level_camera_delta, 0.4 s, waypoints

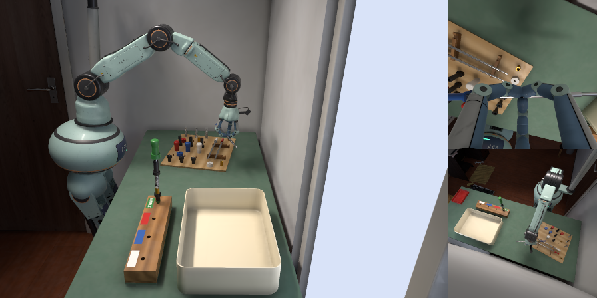R 37 609 1495, -4 100 4, -18 3 -98, 2, tips 0 -7 132, 5 2 132, -12 8 132. Base. Camera 776, 1 41 91, 100 -3 0

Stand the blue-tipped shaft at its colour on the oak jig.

R494458360498463469498t500512491i483491484m518490486
